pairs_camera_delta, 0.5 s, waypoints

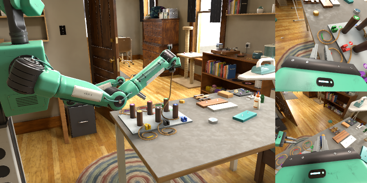R 220 -141 1422, 27 19 94, 95 -19 -24, 6. L 47 42 1664, 82 56 13, -7 31 -95, 22. Base. Camera 1420, -3 -95 -31

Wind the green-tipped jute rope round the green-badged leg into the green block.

R: position x=+88 y=+55 z=-54 rotation rx=+0.1 ry=+0.6 rz=+0.0 grip=-5 | L: position x=+24 y=+11 z=-2 rotation rx=-0.2 ry=-4.1 rz=-1.5 | base forward=+0 left=+0 turn_left=+0.0
